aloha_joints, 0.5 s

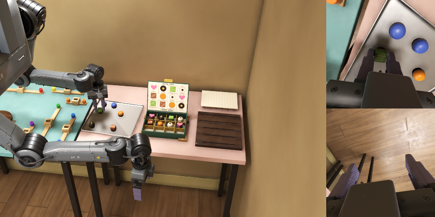R joints 29 -8 -12 66 -9 -96 23, 575 -96 81, 0 0 -100, 0 -100 0, 94. L joints -27 3 7 120 66 -97 41, 222 369 34, 0 0 -100, 93 37 0, 26. Torso joints 542. Base. Camera 844 -916 1131, -18 76 -62, 97 23 0
[-0.476, 0.060, 0.125, 2.089, 1.155, -1.691, 0.710, 0.28, 0.500, -0.133, -0.204, 1.154, -0.163, -1.671, 0.405, 1.00, 0.542, 0.000, 0.000, 0.000]

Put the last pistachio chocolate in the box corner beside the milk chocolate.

[-0.456, 0.254, -0.001, 2.164, 1.093, -1.827, 0.953, 0.26, 0.502, -0.132, -0.202, 1.153, -0.164, -1.672, 0.404, 1.00, 0.542, 0.000, 0.000, 0.000]
